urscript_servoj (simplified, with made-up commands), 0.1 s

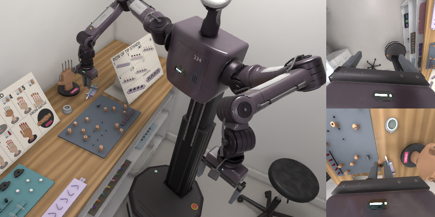R joints 63 103 -100 103 -54 -2 -107, 259 -538 984, 0 0 -100, 27 -96 0, 16. L joints -22 138 18 91 -77 43 114, 473 411 1324, 0 0 -100, 0 -100 0, 110. Torso joints 920. Base. Camera 1032 569 2064, -60 -44 -66, -69 71 15
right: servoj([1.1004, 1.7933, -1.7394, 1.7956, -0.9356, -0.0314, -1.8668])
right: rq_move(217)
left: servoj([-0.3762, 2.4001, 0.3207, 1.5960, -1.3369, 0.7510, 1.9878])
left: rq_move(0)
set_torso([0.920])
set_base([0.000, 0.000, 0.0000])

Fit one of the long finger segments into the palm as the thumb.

right: servoj([1.1259, 1.7402, -1.6263, 1.6227, -1.0743, 0.0472, -1.9561])
right: rq_move(254)
left: servoj([-0.3741, 2.3988, 0.3203, 1.5978, -1.3377, 0.7503, 1.9880])
